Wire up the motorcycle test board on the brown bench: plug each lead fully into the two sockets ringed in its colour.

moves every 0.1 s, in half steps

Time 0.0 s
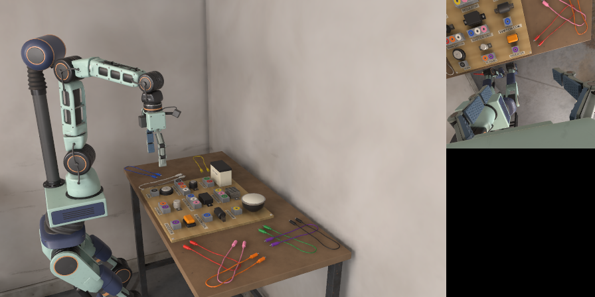C521 R439641593501600500542500409138e359566629

hold
R500496500
R500484500e500484500
R500470500e500468500
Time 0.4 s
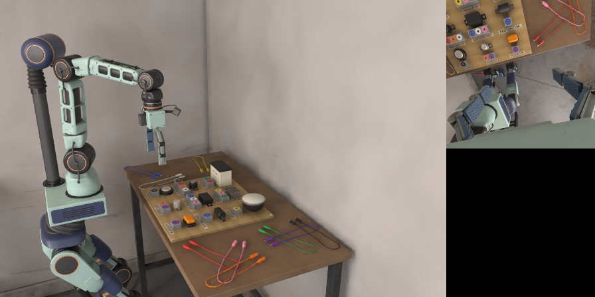C521 R439638593501600500542500409138e359565629

R500458500e500458500
R500450500e500458500
R500448500e500458500
R500456500e500460500
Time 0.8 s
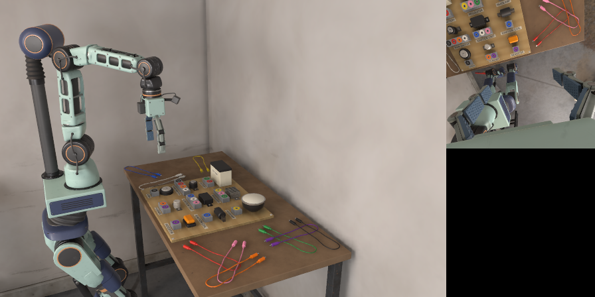C521 R439629593501600500542500409138e358556629

R500462500e500460500
R500460500e500460500
R500460500e500458500
R500460500e500458500
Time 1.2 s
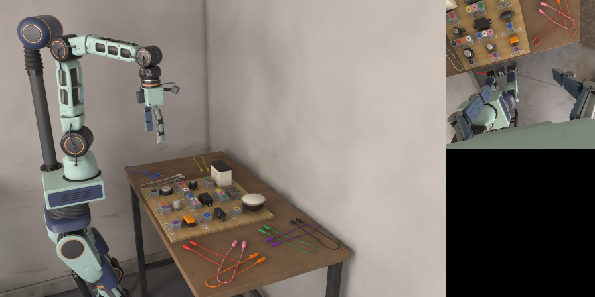C521 R439619593501600500542500409138e358547629

R500462500e500458500
R500462500e500458500
R500470500e500458500
R500482500e500472500
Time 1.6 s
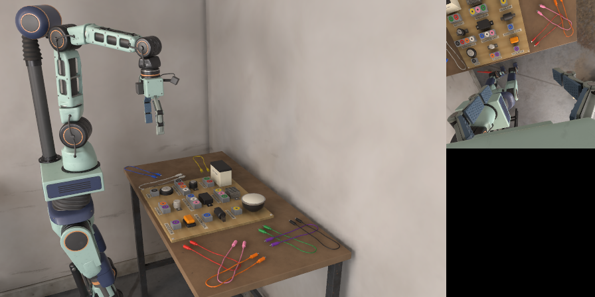C521 R439611593501600500542500409138e359538629

hold
hold
hold
hold
hold
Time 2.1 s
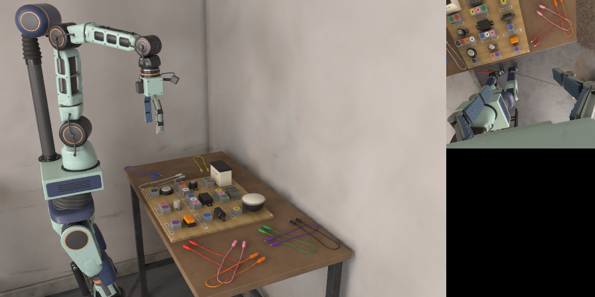C521 R439611593501600500542500409138e359537629

B504501500
B516503500
B531506500
B543509500
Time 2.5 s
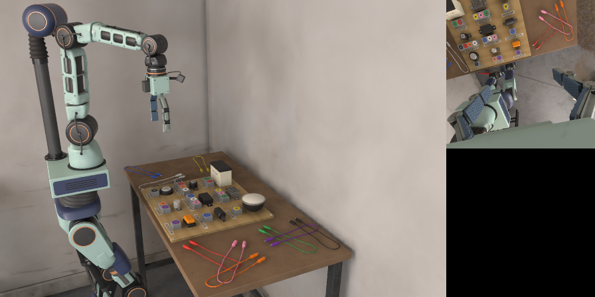C521 R446611598501600500542500409138e364536633

B550511500
B550510500
B543509500
B529506500
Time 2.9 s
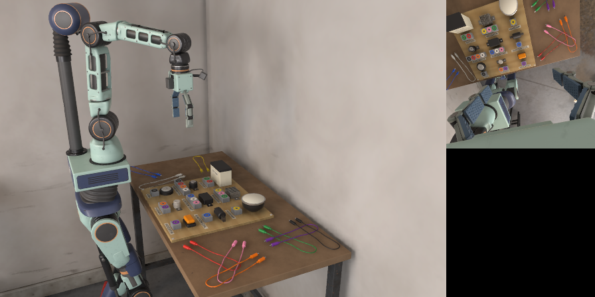C521 R463611611500600500542500409138e381537646

B513503500
hold
hold
hold
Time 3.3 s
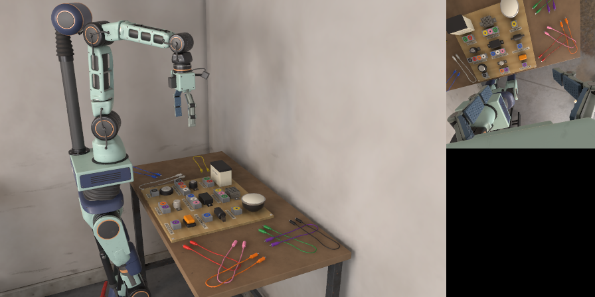C521 R464611612501600500542500409138e384537648

hold
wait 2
R500500500500500500460
R501500502500498500460
R501500504499492503460
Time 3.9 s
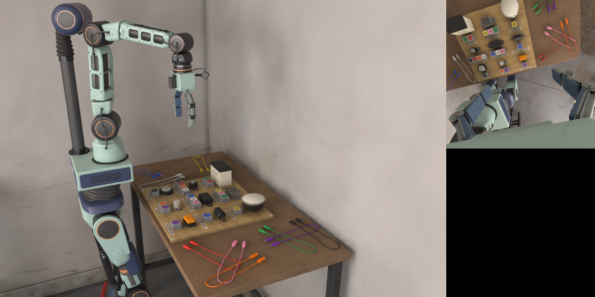C521 R464611612501600500542500409132e384537648

R502500510496488506460
R504500526495484508460
R506498543495482508460
R505498556495482508460
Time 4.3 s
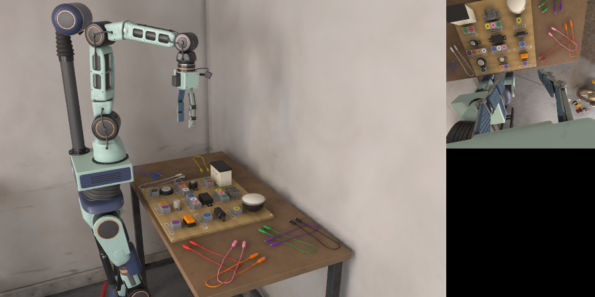C521 R465611617495600496552499415077e385537649

R505500569495482508465
R506500575495482508500
R506500575495482508500
R507500574495482508500
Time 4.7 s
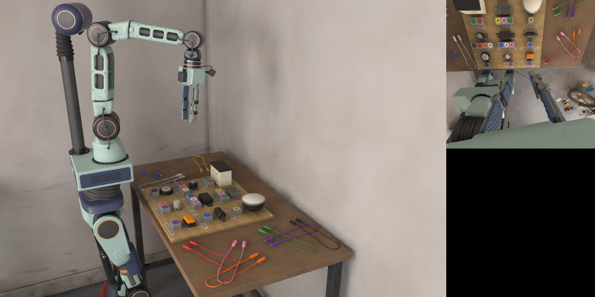C521 R466611633490599491563499423042e386537650

R507500574495480508500
R507500574494482507500
R506500575492482507500
R506500575492482507500
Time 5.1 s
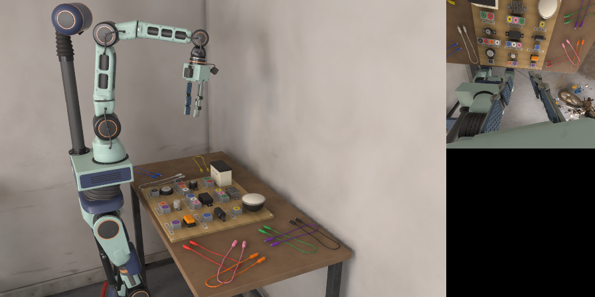C521 R467611649486598483574499433042e390537654

R506500575494482507500
R506502575494480507500
R506502575492480507500
R507510574491482505500
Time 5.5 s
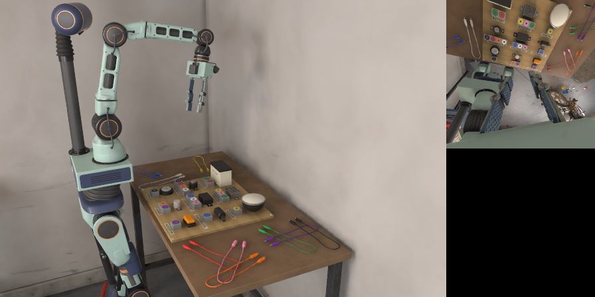C521 R469611666484596475583499444042e396538659

R506520575493482505500
R506538577493482505500
R506556577491482505500
R506568575491482505500
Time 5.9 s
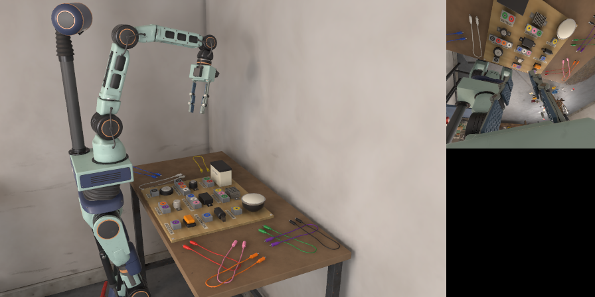C521 R470619683484593467590500456042e404541667

R504576576493482503500
R503578574493482503500
R505576573493480503500
R506578575493480503500
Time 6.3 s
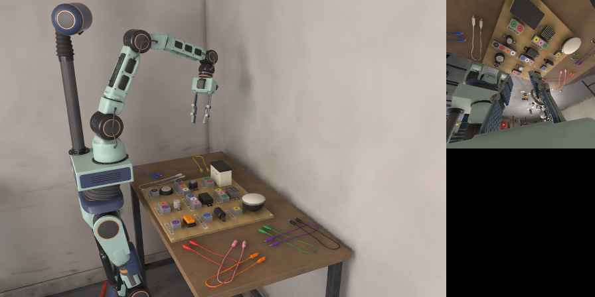C521 R472635699487590458595500469042e413547678

R504580578492482501500
R506578575492482501500
R504578576490482502500
R503576574492482501500
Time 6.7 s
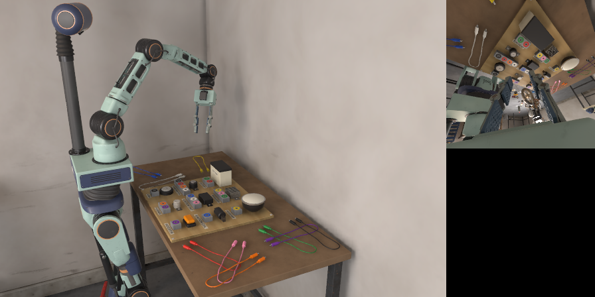C521 R473653716491586450598500483042e422559693

R503578574492480501500
R505578573491480499500
R504578576491480499500
R504578576491482499500
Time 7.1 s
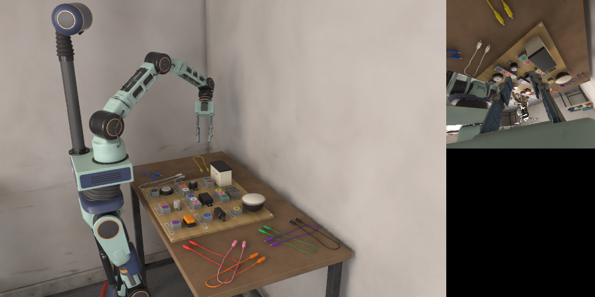C521 R474670732498582442600500497042e427576709

R505578573491482499500
R504580565491480499500
R502578555493480498500
R503574542492480497500
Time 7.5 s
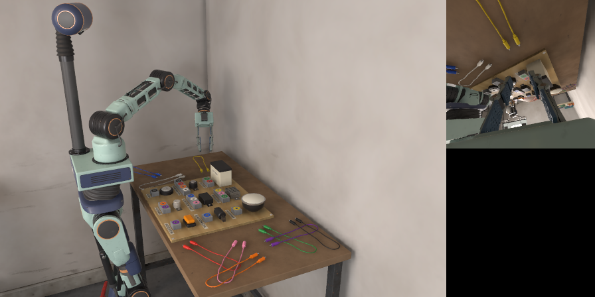C521 R474687747507577437599500511042e427598723

R503570531490482497500
R501558519493484498500
R501546508495484498500
R501530504497488497500
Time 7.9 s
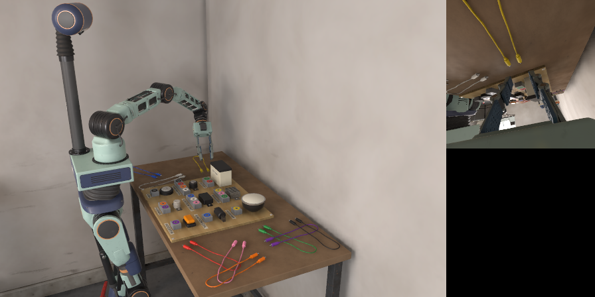C521 R474700752516573433597500523042e424612729

R501520502
hold
R499502498
hold
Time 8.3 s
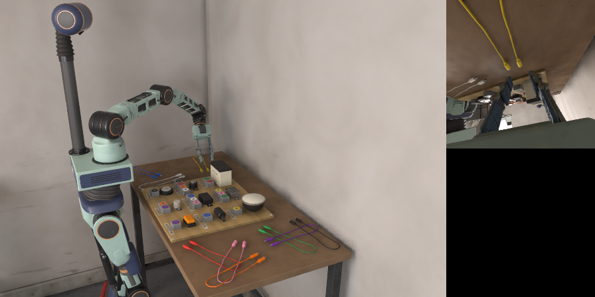C521 R474703752518572433597500526042e424614729

hold
R503506501500500500479
R503514501498500501500
R504522499
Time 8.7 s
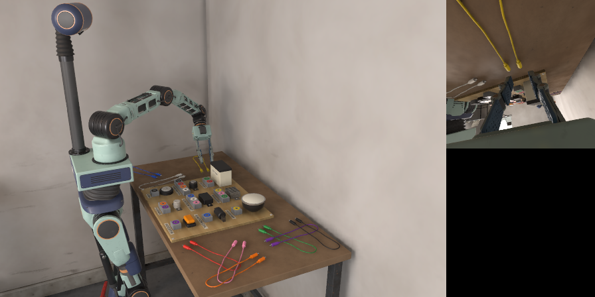C521 R475704752518572433597500526036e424616730

R504528499
R504530499
R504528500
R502524499498500501500
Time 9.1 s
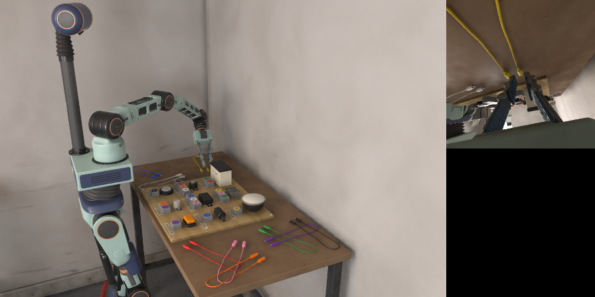C521 R475710752518572432597500526021e424622730

R502518499
R500514500
R500508500
hold
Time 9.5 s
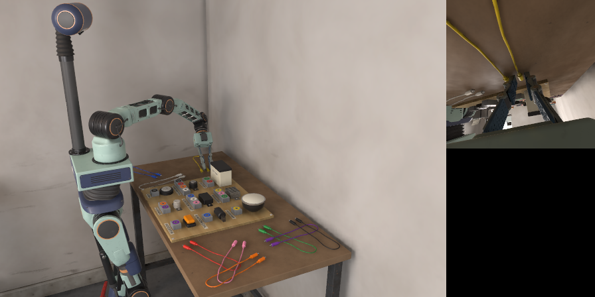C521 R475714751517571432597501526021e424626730

hold
R500500500500500500479
hold
hold
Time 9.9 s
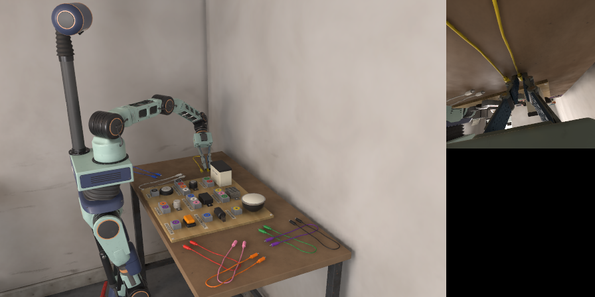C521 R475714752518571432597501526011e424626730

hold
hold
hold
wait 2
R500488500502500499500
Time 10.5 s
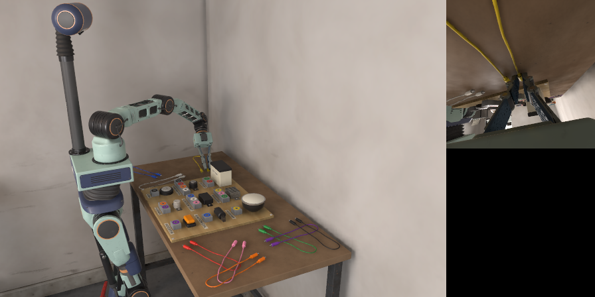C521 R475714751518571432597501526010e424626730

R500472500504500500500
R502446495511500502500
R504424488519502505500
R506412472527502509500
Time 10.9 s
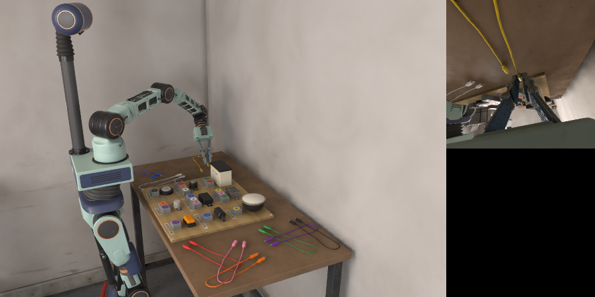C521 R476703750517577438597500526010e426607727

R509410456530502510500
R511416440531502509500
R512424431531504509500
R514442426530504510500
